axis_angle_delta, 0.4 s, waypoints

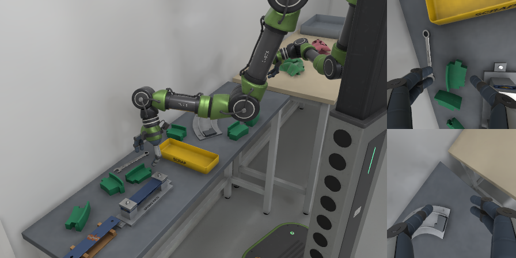R 579 -327 124, 59 13 -80, -35 -85 -40, 70, tips 0 -44 146, 12 43 146, -12 43 146. L 416 528 86, 29 10 -95, -96 -5 -29, 70, tips 0 44 146, 12 -43 147, -12 -43 147. Base. Camera -567 1112 880, 66 -55 -52, -65 -76 -3

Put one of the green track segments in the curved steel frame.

right position: 0.1 0.2 0.0; rotation: -0.74 0.67 -0.10 0.1; gripper: 7.0; thumb: 0.0 0.0 0.0; index: 0.0 0.0 0.0; middle: 0.0 0.0 0.0
left position: -0.1 2.5 -1.7; rotation: -0.86 0.49 -0.15 5.7; gripper: 7.0; thumb: 0.0 0.0 0.0; index: 0.0 -0.1 0.0; middle: 0.0 -0.1 0.0
